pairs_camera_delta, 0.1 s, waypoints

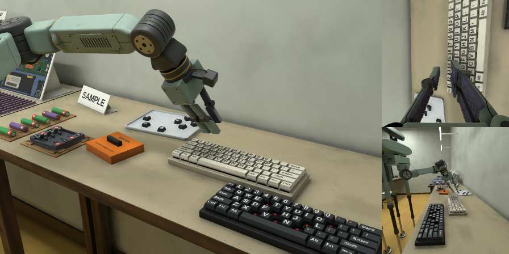R 47 -12 891, 49 67 56, -47 74 -48, 21. Base. Camera 436, -1 -92 -39

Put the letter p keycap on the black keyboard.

position x=-39 y=-38 z=+105 rotation rx=-2.5 ry=-5.9 rz=+12.8 grip=+1 | base forward=+0 left=+0 turn_left=+0.0
